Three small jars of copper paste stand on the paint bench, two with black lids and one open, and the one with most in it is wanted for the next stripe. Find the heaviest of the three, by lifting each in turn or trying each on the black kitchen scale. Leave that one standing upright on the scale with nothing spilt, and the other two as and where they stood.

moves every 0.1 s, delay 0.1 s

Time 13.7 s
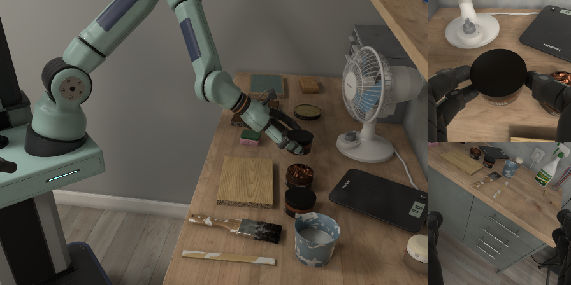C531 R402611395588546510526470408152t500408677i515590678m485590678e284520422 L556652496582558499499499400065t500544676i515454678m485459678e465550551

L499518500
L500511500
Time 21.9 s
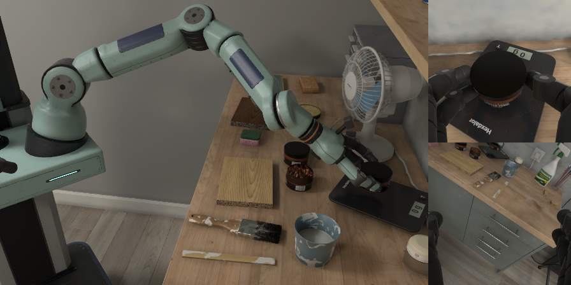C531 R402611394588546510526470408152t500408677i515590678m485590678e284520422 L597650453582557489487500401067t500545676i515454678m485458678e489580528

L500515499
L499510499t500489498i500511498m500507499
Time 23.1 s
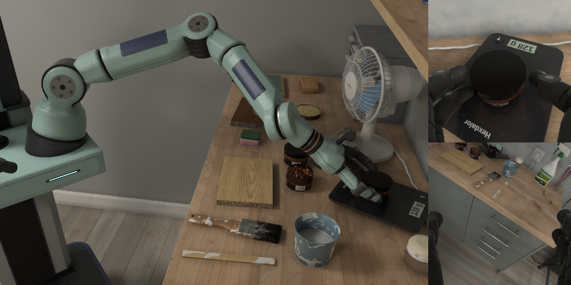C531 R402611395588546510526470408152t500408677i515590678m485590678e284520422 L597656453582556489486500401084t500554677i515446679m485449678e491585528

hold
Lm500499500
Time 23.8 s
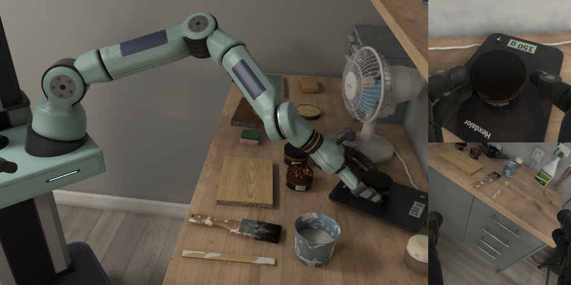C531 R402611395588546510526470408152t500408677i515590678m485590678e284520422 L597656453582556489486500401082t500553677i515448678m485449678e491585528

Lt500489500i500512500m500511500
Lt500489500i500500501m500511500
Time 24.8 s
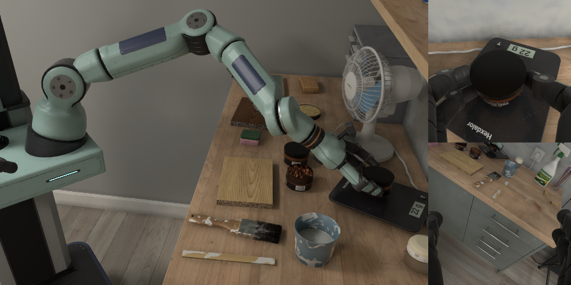C531 R402611395588546510526470408152t500408677i515590678m485590678e284520422 L597652453582556489486500401066t500544676i515453678m485458678e490583528

L500490501
hold
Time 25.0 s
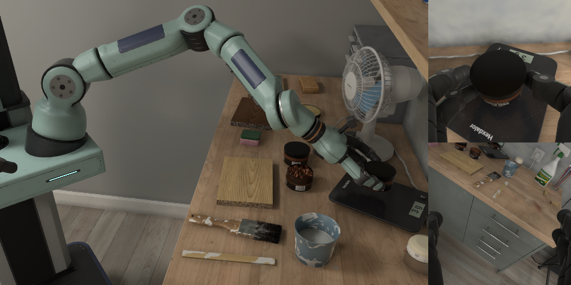C531 R402611395588546510526470408152t500408677i515590678m485590678e284520422 L597648453582556489486500401066t500544676i515454678m485459678e489580528

hold
L494495499
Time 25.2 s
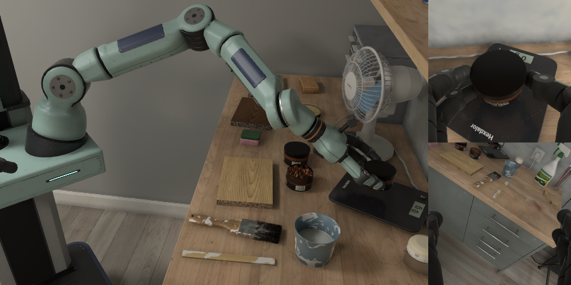C531 R402611395588546510526470408152t500408677i515590678m485590678e284520422 L598648453582556489486500401066t500544676i515454678m485459678e489580528

L486491497e496491504
L473490494500499500500e494487504
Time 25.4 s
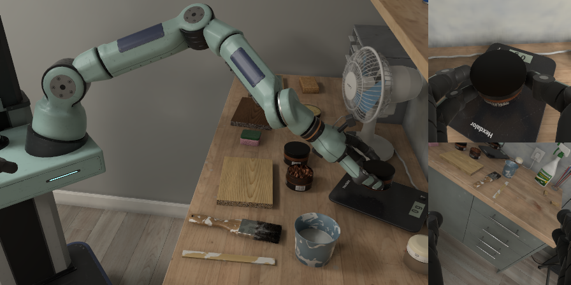C531 R402611395588546510527470408152t500408677i515590678m485590678e284520422 L596647453582556489486500401066t500544676i515454678m485459678e489579528

L462494491500498500500
L454496488500497500500
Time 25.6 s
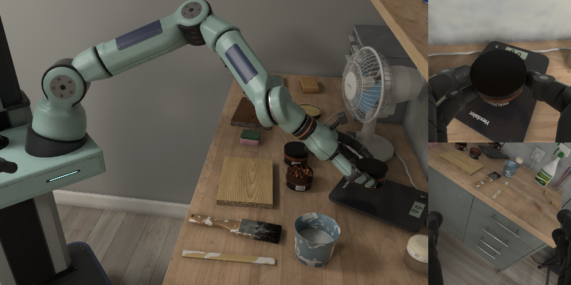C531 R402611395588546510527470408152t500408677i515590678m485590678e284520422 L589645452582556489487500401066t500544676i515454678m485459678e488576529

L449498487500496501500e492481494
L447500487500496501500e493483491
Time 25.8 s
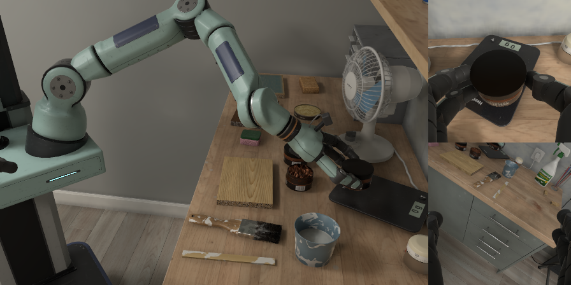C531 R402611395588546510527470408152t500408677i515590678m485590678e283521422 L579644449582556491489500401066t500544676i515454678m485459678e486572529

L447501488500496500500e493484488
L447503488500496500500e494486484
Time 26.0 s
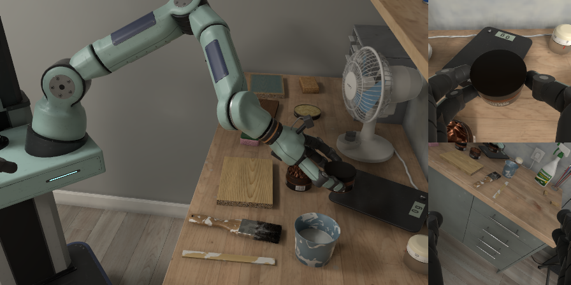C531 R402611395588546510527470408152t500408677i515590678m485590678e284520422 L571644447582556493492500400066t500544676i515454678m485459678e484568527

L450506488501496500500e496491482
L463518491501497501500e502503483
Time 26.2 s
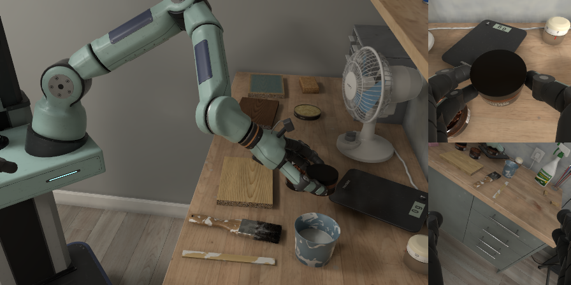C531 R402611395588546510526470408152t500408677i515590678m485590678e284520422 L560645444583556495494499400066t500544676i515454678m485459678e483565524

L477529494500498501500e508514485
L490531497e510519489
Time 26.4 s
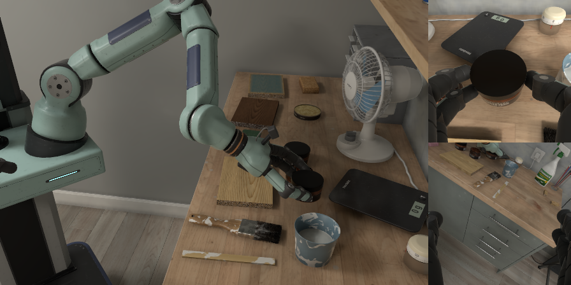C531 R402611394588546510526470408152t500408677i515590678m485590678e284520422 L550650442583556497497500400066t500544676i515454678m485459678e483565521

L497527499500499500500e509517493
L499519500e507514496
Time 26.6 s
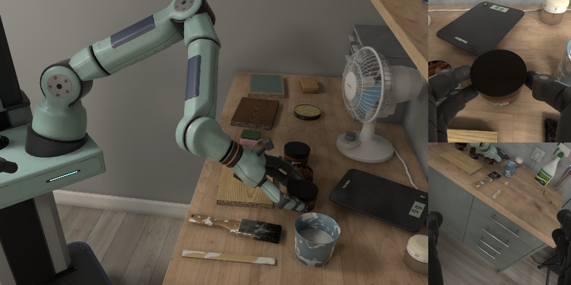C531 R402611395588546510527470408152t500408677i515590678m485590678e284520422 L549656441582557498497500400066t500544676i515454678m485459678e485569519

L499511500
L500505500
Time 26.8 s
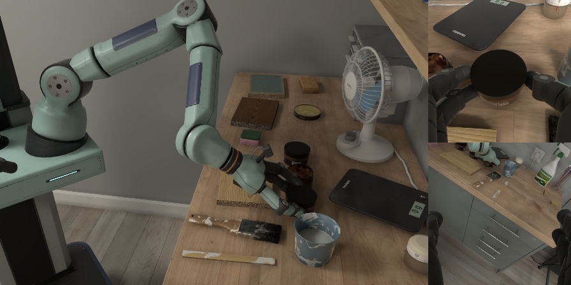C531 R402611395588546510526470408152t500408677i515590678m485590678e284520422 L549660441583556498498500400066t500544676i515454678m485459678e487572518

hold
hold
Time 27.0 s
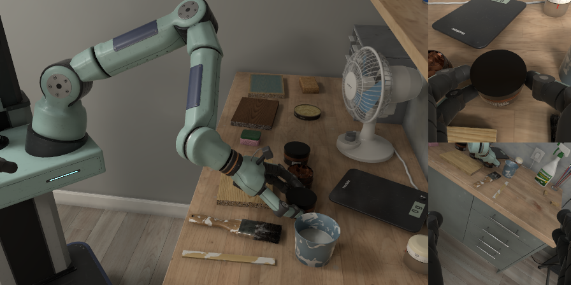C531 R402611395588546510526470408152t500408677i515590678m485590678e284520422 L549661441583556498498500400066t500544676i515454678m485459678e487573517

hold
Lt500493499i500507499m500505499
Lt500499500i500501500m500501500
Lt500501500i500499500m500499500
hold
Lt500501500i500499500m500499500
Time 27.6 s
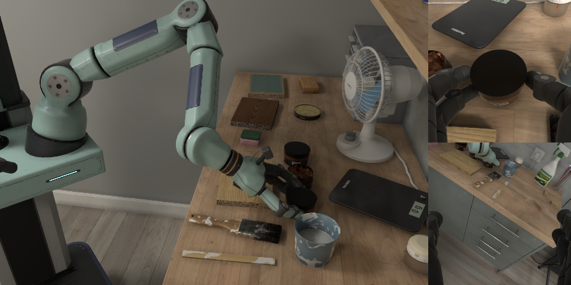C531 R402611395588546510526470408152t500408677i515590678m485590678e284520422 L549661441583556498498500400068t500546677i515453678m485458678e487573517

Li500499500m500499500
Lt500505500i500495500m500494500
Lt500507500i500494500m500491500
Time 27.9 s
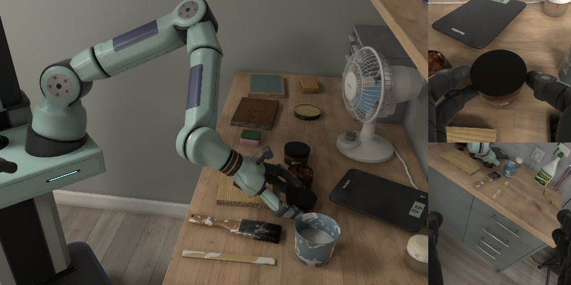C531 R402611395588546510526470408152t500408677i515590678m485590678e284520422 L549661441583556498498500400070t500547677i515452678m485457678e487573517

hold
Lt500503500i500498500m500496500
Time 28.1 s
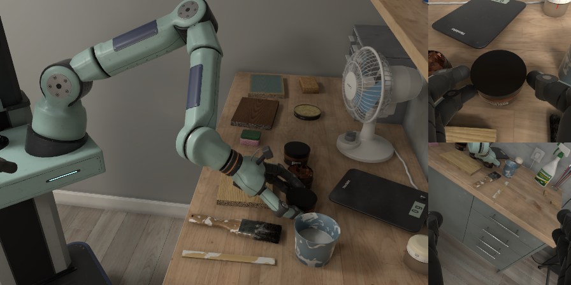C531 R402611395588546510526470408152t500408677i515590678m485590678e284520422 L549661441583556498498500400077t500551677i515449678m485453678e487573517

Li500501500
hold
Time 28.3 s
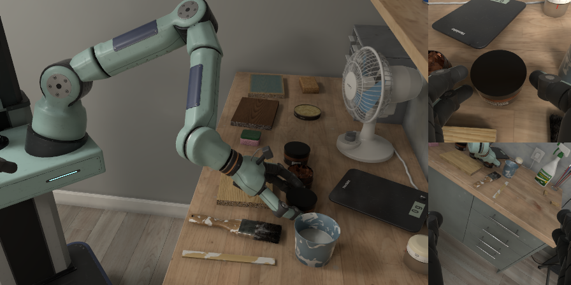C531 R402611395588546510526470408152t500408677i515590678m485590678e284520422 L549661441583556498498500400083t500553677i515447678m485449678e487573517

L497497500
L493492501
L487483501
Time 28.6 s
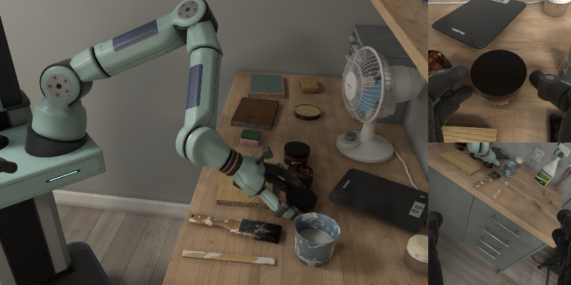C531 R402611395588546510526470408152t500408677i515590678m485590678e284520422 L548661441583556498498500400083t500553677i515447678m485449678e487573517

L481473501
L478467507e483469509
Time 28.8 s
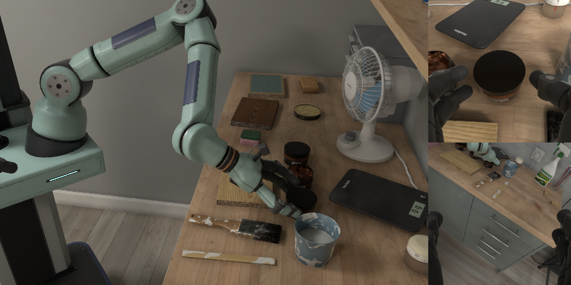C531 R402611395588546510527470408152t500408677i515590678m485590678e284520422 L546657442583556498498500400083t500553677i515448678m485449678e485569518

L478467518501501501500e478465519
L485476532501503501500t500499500i500501500m500501500e475466530
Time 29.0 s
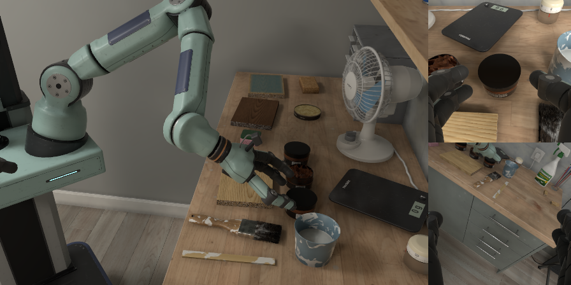C531 R402611394588546511527470408152t500408677i515590678m485590678e284520422 L541650442583556498497499400083t500553677i515448678m485449678e482563519

L496488543500504500500t500495500i500503500m500503500e475472538
L503497548500504501500t500499500i500501500m500501500e476477539
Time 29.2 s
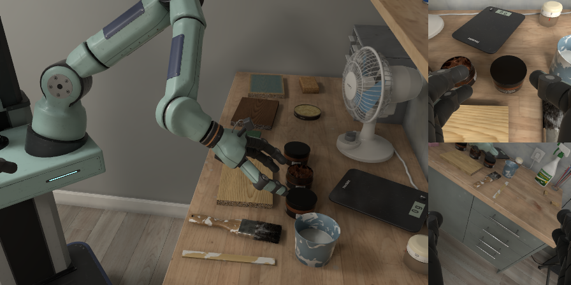C531 R402611394588546511527470408152t500408677i515590678m485590678e284520422 L537644448582557496495500400083t500553677i515448678m485449678e476555525

L504500545500504501500i500501500e476480535
L503500537500503500500m500499500e479484526
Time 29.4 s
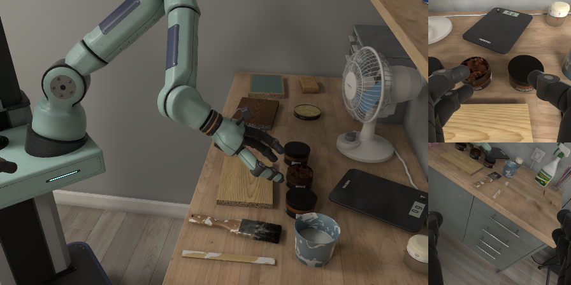C531 R402611395588546511527470408152t500408677i515590678m485590678e284520422 L537644459582557494492500400078t500551677i515449678m485450678e471550533

L502500526500502500500e484489516
L502500514e490493509
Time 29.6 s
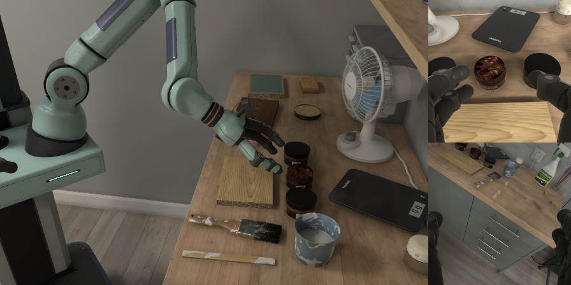C531 R402611395588546511527470408152t500408677i515590678m485590678e284520422 L538644467582557491490500401080t500552677i515449678m485450678e466547539

L501500506e496497504
hold
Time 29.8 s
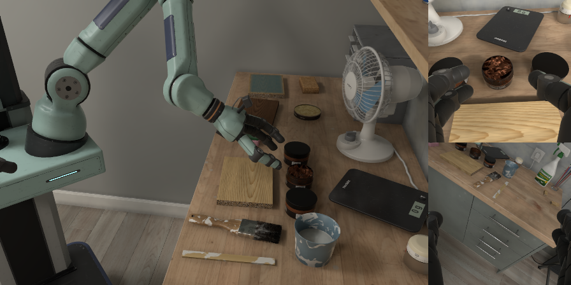C531 R402611395588546511527470408152t500408677i515590678m485590678e283520422 L538644470582557490489500401080t500552677i515449678m485450678e464545541

hold
hold
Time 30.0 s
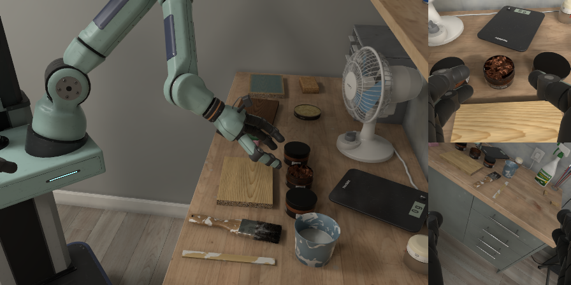C531 R402611395588546510526470408152t500408677i515590678m485590678e283520422 L538644471582557491489500401080t500552677i515449678m485450678e464545542

L504505499500499500500
L509510498500497500500
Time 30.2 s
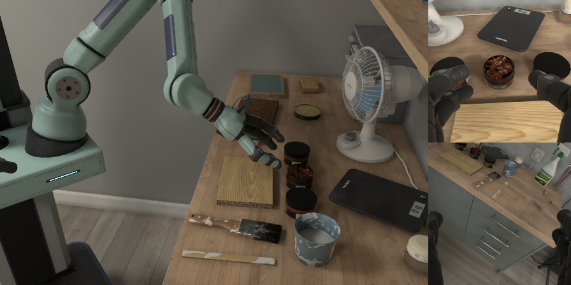C531 R402611395588546510526470408152t500408677i515590678m485590678e283520422 L538644471582557491489500401080t500552677i515449678m485450678e464545541

L515517497500496500500
L519521496500495500500
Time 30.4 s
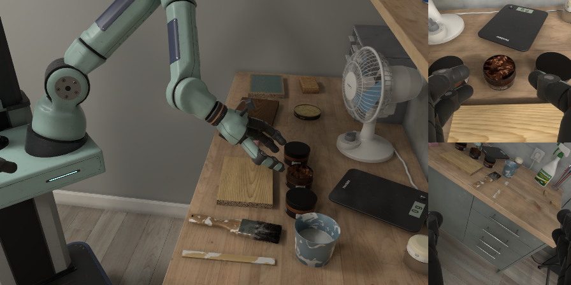C531 R402611395588546510526470408152t500408677i515590678m485590678e283520422 L541647470582557493492500400080t500552677i515449678m485450678e467548541

L521524497
L520523498500498500500e521528499
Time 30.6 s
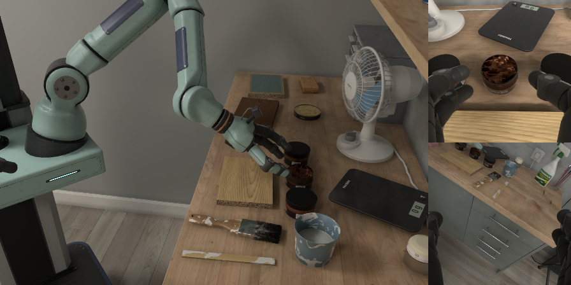C531 R402611395588546510526470408152t500408677i515590678m485590678e283520422 L545652470582557496495500400080t500552677i515449678m485450678e472553540

L516518499e516523501
L512514500e511517501
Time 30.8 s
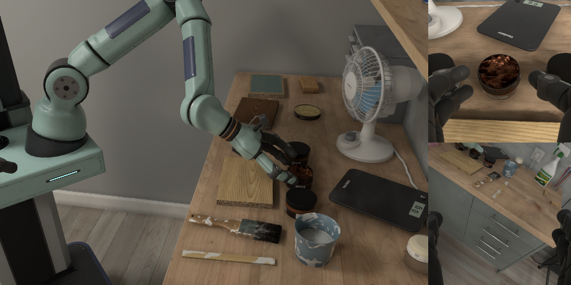C531 R402611395588546510526470408152t500408677i515590678m485590678e283520422 L549656469582558497496500400080t500552677i515449678m485450678e476559539

L509510499e507512501
L507508499
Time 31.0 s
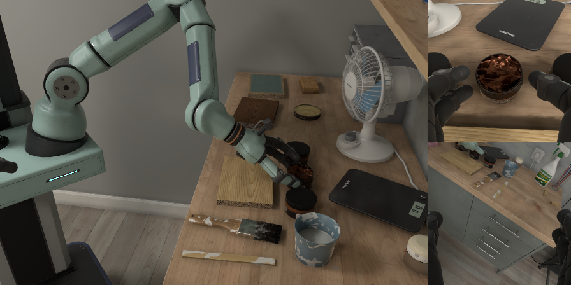C531 R402611395588546510526470408152t500408677i515590678m485590678e284520422 L552659469582557497496500400080t500552677i515449678m485450678e479563539

hold
L501501500
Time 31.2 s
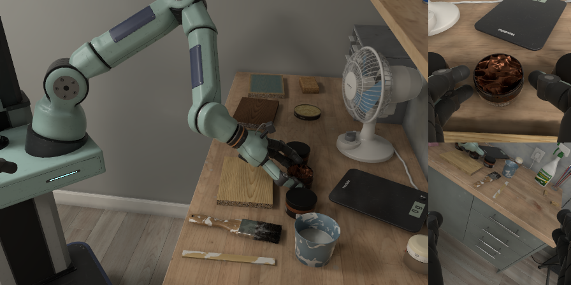C531 R402611395588546510526470408152t500408677i515590678m485590678e284520422 L553660469582557497496500400080t500552677i515449678m485450678e480565539

hold
Lt500496500i500503500m500504500
Lt500493500i500507500m500507500
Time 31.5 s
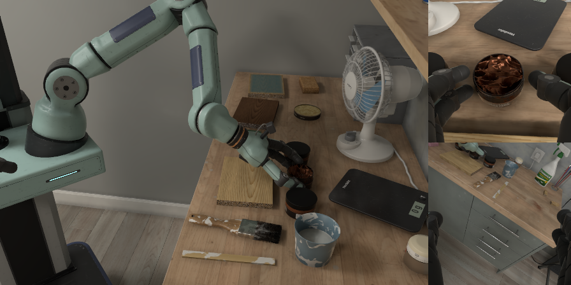C531 R402611395588546510526470408152t500408677i515590678m485590678e284520422 L553661469582557497496500400080t500552677i515449678m485450678e480565539

Lt500490500i500510500m500510500
Lt500489500i500512500m500511500
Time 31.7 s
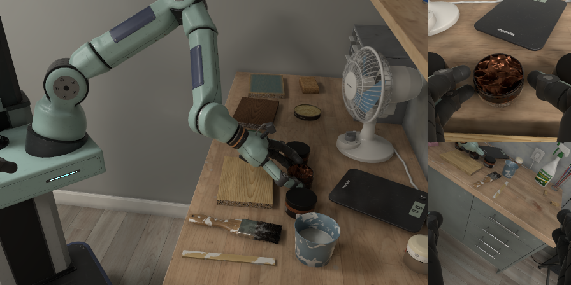C531 R402611395588546510526470408152t500408677i515590678m485590678e284520422 L553661469582557497496500400075t500549677i515452678m485453678e480565539

Lt500498500i500501500m500501500
Lt500495499i500503499m500503499
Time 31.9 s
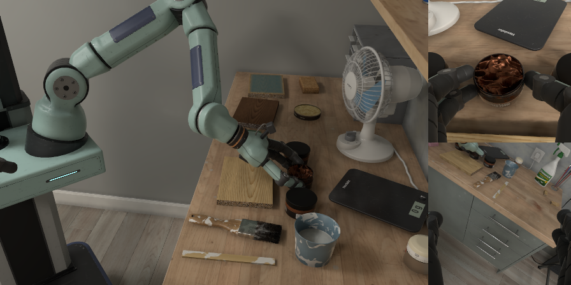C531 R402611395588546510526470408152t500408677i515590678m485590678e284520422 L553661469582557497496500400066t500545677i515456678m485457678e480565539

Lt500489497i500507498m500507498
Lt500486497i500510498m500510498
L500497500
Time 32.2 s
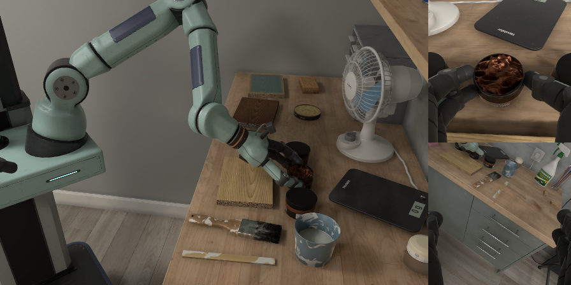C531 R402611395588546510526470408152t500408677i515590678m485590678e284520422 L553661469582557497496500400064t500543676i515457678m485458678e480565539

L500493500t500486498i500512499m500512499
L500485500
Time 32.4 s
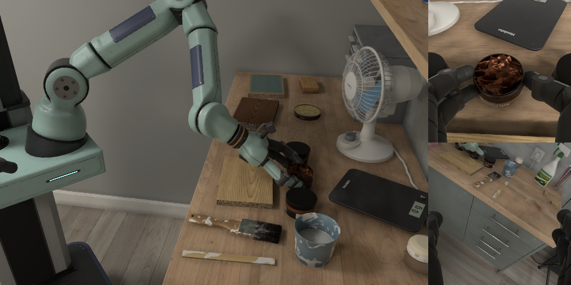C531 R402611395588546510526470408152t500408677i515590678m485590678e284520422 L553660469582558497496500400063t500543676i515457678m485458678e480565539

L499476500i500512498
L499473500e486479501
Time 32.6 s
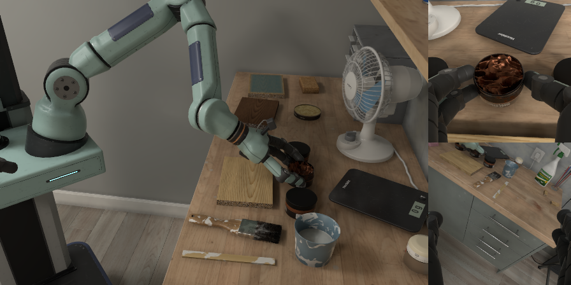C531 R402611395588546510527470408152t500408677i515590678m485590678e284520422 L553657469582557497496500400063t500543676i515457678m485458678e479563539

L499476500e488483502
L500484500
